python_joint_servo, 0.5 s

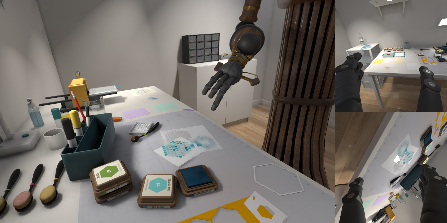R joints -24 11 111 -22 -56 19, 423 -383 849, 56 -41 -72, 81 7 58, 126, tips 0 -75 145, 23 74 147, 0 74 147, -23 74 147. L joints 6 21 83 106 -38 -7, 666 261 1021, 82 -57 -7, -57 -80 -18, 126, tips 0 76 145, 23 -74 147, 0 -74 147, -23 -74 147. Torso joints 889. Camera 1001 -297 1043, -85 -38 -37, -38 92 -7
right.servo_j([-0.422, 0.197, 1.941, -0.392, -0.969, 0.340])
right.gripper.move(0.126)
right.move_thumb(0.000, -0.075, 0.145)
right.move_index(0.023, 0.074, 0.147)
right.move_middle(0.000, 0.074, 0.147)
right.move_ring(-0.023, 0.074, 0.147)
left.servo_j([0.100, 0.371, 1.446, 1.846, -0.655, -0.114])
left.gripper.move(0.126)
left.move_thumb(0.000, 0.076, 0.145)
left.move_index(0.023, -0.074, 0.147)
left.move_middle(0.000, -0.074, 0.147)
left.move_ring(-0.023, -0.074, 0.147)
torso.move(0.889)

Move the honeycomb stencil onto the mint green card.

right.servo_j([-0.270, 0.220, 1.665, -0.190, -0.955, 0.728])
left.servo_j([0.100, 0.371, 1.445, 1.848, -0.656, -0.116])
